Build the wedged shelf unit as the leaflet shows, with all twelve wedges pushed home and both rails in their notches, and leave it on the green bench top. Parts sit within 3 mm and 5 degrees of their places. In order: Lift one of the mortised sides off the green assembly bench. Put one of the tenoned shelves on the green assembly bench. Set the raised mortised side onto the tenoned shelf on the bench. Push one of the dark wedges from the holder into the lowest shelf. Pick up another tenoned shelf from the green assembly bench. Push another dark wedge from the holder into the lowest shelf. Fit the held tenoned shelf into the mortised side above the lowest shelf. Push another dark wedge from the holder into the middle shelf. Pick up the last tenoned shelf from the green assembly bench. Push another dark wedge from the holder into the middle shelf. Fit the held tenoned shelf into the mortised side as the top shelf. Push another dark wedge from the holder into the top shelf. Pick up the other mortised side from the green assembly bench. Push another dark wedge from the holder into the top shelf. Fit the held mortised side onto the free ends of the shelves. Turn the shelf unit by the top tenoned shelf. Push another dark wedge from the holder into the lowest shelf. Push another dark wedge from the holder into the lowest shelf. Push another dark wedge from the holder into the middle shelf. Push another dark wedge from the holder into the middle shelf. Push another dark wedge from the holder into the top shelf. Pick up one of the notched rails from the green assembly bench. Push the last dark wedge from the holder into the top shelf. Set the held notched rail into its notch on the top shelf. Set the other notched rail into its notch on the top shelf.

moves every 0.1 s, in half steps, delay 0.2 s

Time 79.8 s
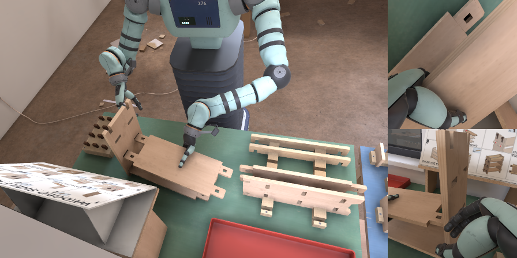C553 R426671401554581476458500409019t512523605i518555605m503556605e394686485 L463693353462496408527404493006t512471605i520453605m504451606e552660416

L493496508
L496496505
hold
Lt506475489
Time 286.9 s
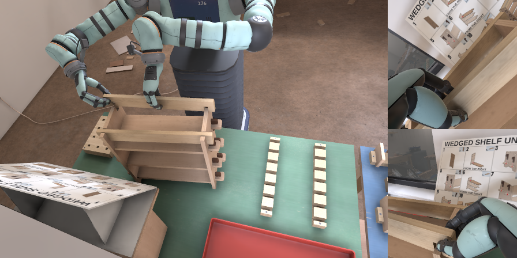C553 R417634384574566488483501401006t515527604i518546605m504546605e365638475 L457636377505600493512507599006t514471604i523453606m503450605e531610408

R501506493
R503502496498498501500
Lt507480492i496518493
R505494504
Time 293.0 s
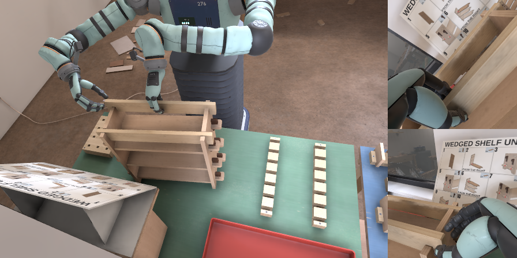C553 R412633384574567491488500401024t513520604i517557605m503557606e365638476 L457641377505600493512506599007t514471605i519453606m504451604e532612407

R488522538502470495500
R490520537501470493500
R493514530499474494500
R497510521500482496500
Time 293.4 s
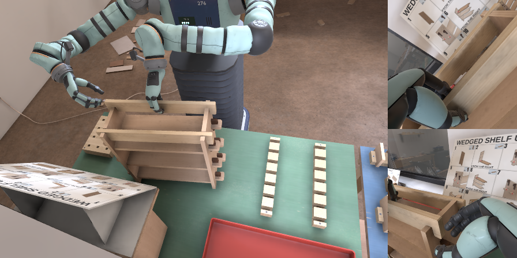C553 R408637392577564506508500400024t513521604i518558605m503558606e365642479 L457641377505600493512506599007t514471605i519453606m504451604e532613407

R500504513500490500500
R502502508500494500500
hold
hold
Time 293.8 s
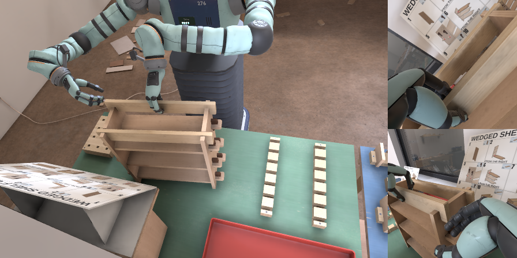C553 R406639396577562515520499402024t513521604i518558605m503558606e365644479 L457641377505600493512506599007t514471605i519453606m504451604e532613407

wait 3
L502496504
hold
hold
L502498504499502498500
hold
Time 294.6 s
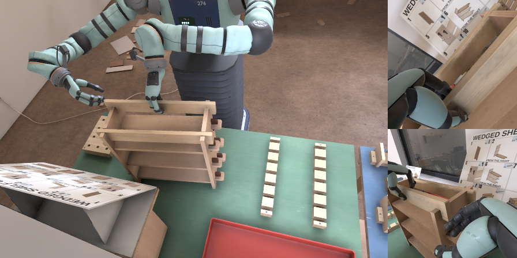C553 R406639396577562516520500402024t513521604i518558605m503558606e365644479 L457641377505600493512506599007t514471605i519453606m504451604e532612407

L501500502499500498500
L501500502499500498500
L504498503499500498500
L504498503
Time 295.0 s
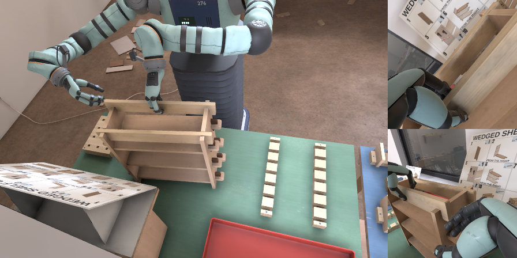C553 R406639396577562516520500402024t513521604i518558605m503558606e365644479 L457641377507599492513507599007t514471605i519453606m504451604e531613407

hold
hold
R511486495500508509500t500505500i500494500m500494500
R517476489501516515500
R520472487500518518500t500505500i500494500m500494500 L504498503
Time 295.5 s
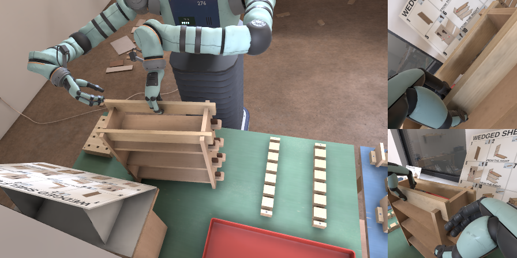C553 R407639395576563514518500402022t513522604i518556606m503557606e365643479 L457641377507599492513507599007t514471604i519453606m504451605e531612408

R521472485498518519500t500504500i500494499m500494499
R521472485498518519500t499503500i500495500m500495500
R521472485500518518500t499504500
R521472485500518518500t500504500
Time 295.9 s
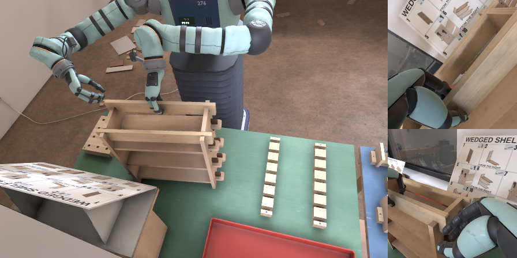C553 R411634391568573504504502400008t513527604i518549605m503549605e364636477 L457642377507599492513507599007t514471605i519453606m504451605e531613408

R522472486500518518500t501506498i500495498m500497498 Lt499481492m500504498
R526472485500518518500t500501500i500500499m500500499
R529476483497516517500t500500501i500501500
R532490484499510512500m500501501
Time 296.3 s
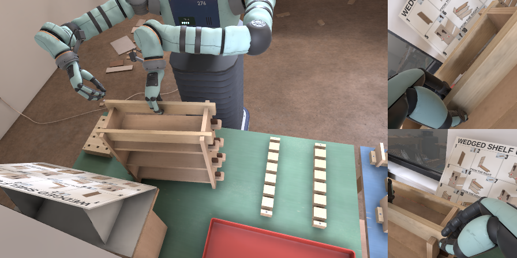C553 R415629387557582496490502400000t513533603i518545604m503546604e365628472 L457642377507599492513507599007t514471604i519453606m504451605e531613408

R536502486500504504500
R529510492
R521514496
R511512499
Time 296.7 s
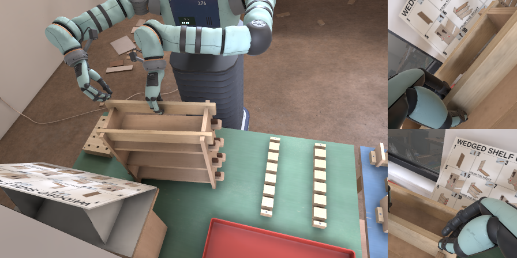C553 R421629384553585493486501401003t513531605i518547605m503547605e368626468 L457642377507599492513507599007t514471604i519453606m504451605e531612408

R503508501
R502506504
R504504503 L504500503
R504504503
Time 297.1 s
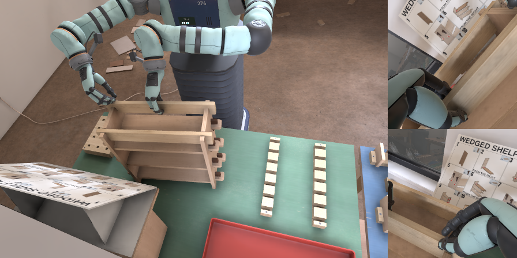C553 R422632383553585493486501401003t513531605i518547605m503547605e368628468 L457642377507599492513507599007t514471604i519453606m504451604e531612408

R504504503 L504500503
R503504501
R501502502 L502498504
R502500504 L501498502
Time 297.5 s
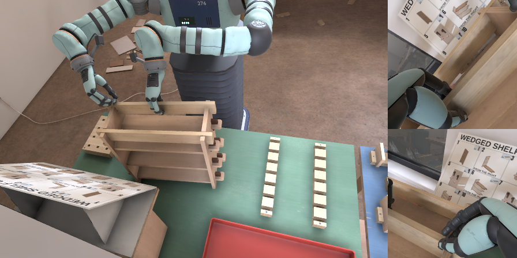C553 R422633383553585493486501401003t513531605i518547605m503547605e368629468 L457642377507599492513507599007t514471604i519453606m504451604e531613407

Rm500501500
hold
R503498501
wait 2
Rm500501501 L504498503
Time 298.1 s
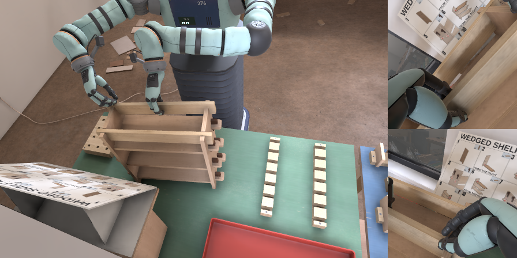C553 R422634383553585493486501401003t513531605i518547605m503547605e368629468 L457643377507599492513507599007t514471604i519453606m504451604e531613407

L502502504500500504500
L502504504
L504504503500500504500
L504504503e504518498
L504504503
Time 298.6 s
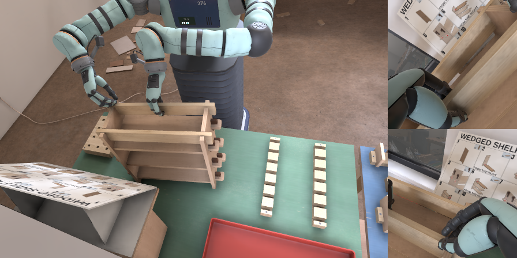C553 R422634383553585493486501401003t513531605i518547605m503548606e368629468 L457644377505600492512507599007t514471604i519453606m504451604e532614407

L502504504
hold
L502500504
hold
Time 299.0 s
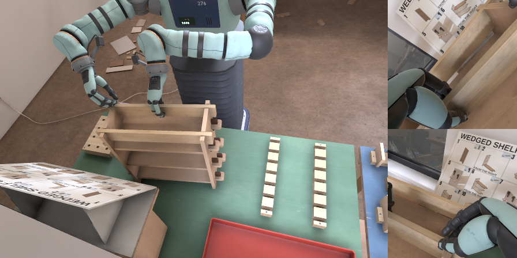C553 R422634383553585493486501401004t513531605i518547605m503548606e368629468 L457645377504600492512507599007t514471604i519453606m504451604e532616407

hold
R482486505 L504500503t499490497i498508497m500502499
R460478509t500498499i500502500m500502499 Lt500501500i500501500m500501500
R442486514497498495500t500492499i500508500m500507499 Li500499500m500499500
R429504518495496489500t500487500i500513500m500513500 Lt500501500i501499500m500498500
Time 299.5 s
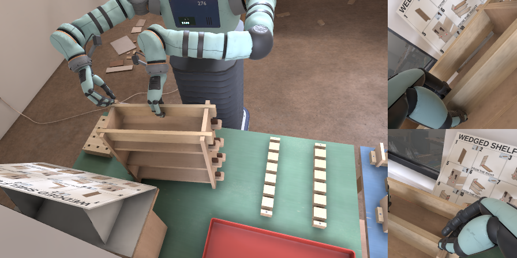C553 R418632384553585493486501401004t513531605i518548605m503548605e367628470 L457645377504600492512507599008t514472604i518452606m504450604e532616407

R417536527492494484500t500484500i500516500m500514500e479554556 Lt500502500i500498500m500498500
R412568534486492478500m500511500 L501492502t500503500i500498500m500497500
R416586538483490475500 L500472504t500506500i500491499m500494500
R422594542481490476500 L504450507499500503500t500502500i499496499m500498500
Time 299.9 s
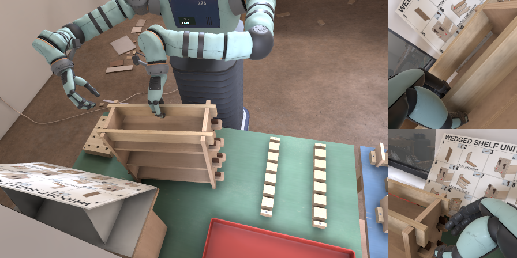C553 R400640389563577490490495401035t513516604i518564605m503563605e362638483 L457645377504600492512507599013t513474604i519449607m504448605e532616407

R436594542480492479500 L522434507501504506500t500505500i499493499m499494501
R448588540479494481500 L544424507501510511500t500510500i499490500m499490501
R466566531485494488500 L580434507498514514500
R481542521489496492500 L611450506499518516500m500494500e620516497
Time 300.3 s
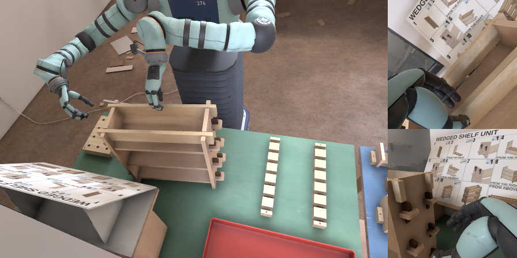C553 R385660397576563483494481402039t513513604i518566605m503565605e364657497 L460632378499600492516508598028t513481604i518440606m504440605e538610407

R494520510 L627468507500520518500
R500506504 L632482507498518519500
R501500502500498500500 L630502508496518518500
L624522511493518517500e637572558
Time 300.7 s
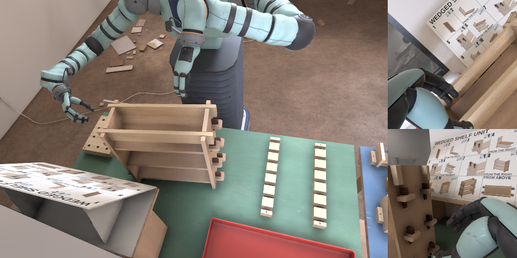C553 R382666400578559482495477403039t513513604i518566605m503565605e366663499 L486625380484598491528513595040t513487604i518435606m503435605e568615410

L617546510489514514500e628584576
L606568506484510513500e617588593
L592586505480508510500e594592600
L578600503479504506500e570600601
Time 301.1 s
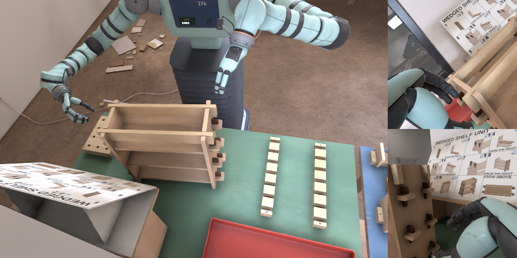C553 R381666400579559482496477403040t513513604i518566605m503565605e366663499 L510634381471594484536526590040t513487604i518435606m504434605e596632426

L564600499477498503500
L550590497479496502500
L535564498484496499500
L521538501490498498500
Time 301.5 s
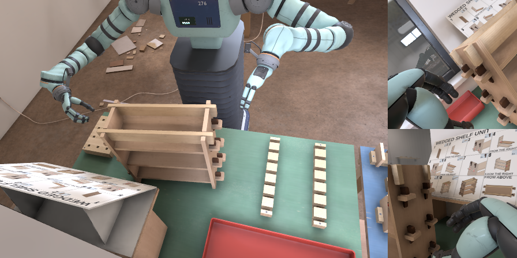C553 R382666400579559482496477403040t513513604i518566605m503565605e366663499 L525655381467589469535542584040t513487604i518435606m504434605e608653448

L510518502495498498500
L505508502
L503502501
hold
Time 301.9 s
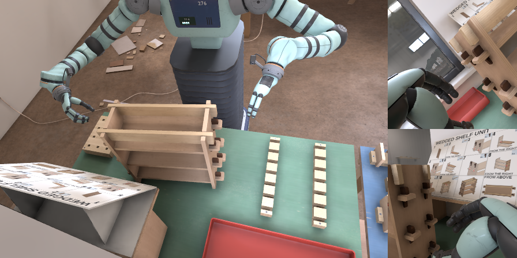C553 R382666400579559482496477403040t513513604i518566605m503565605e366663498 L527661380469588464535546582040t513487604i518435606m504434605e608658454

hold
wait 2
L499496503498500501500
L498496501
hold
